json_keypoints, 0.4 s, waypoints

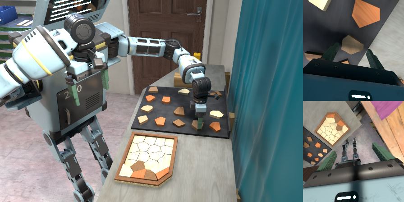R 399 -167 447, 0 0 -100, 0 -100 0, 110. L 505 368 54, 1 0 -100, 61 -79 0, 84. Base. Camera 998 -584 877, -54 64 -55, 78 63 -3
{"right": {"points": [398.5, -167.2, 566.7, 398.7, -101.8, 446.9, 398.6, -231.8, 446.4]}, "left": {"points": [504.0, 368.1, 173.9, 536.5, 326.8, 54.1, 472.8, 409.0, 53.6]}, "base": [0.0, 0.0, 0.000]}

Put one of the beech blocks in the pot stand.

{"right": {"points": [398.4, -167.3, 566.8, 398.7, -101.9, 447.0, 398.5, -231.9, 446.6]}, "left": {"points": [503.3, 371.1, 155.3, 535.8, 330.8, 35.2, 472.7, 413.5, 35.5]}, "base": [0.1, 0.0, 0.000]}
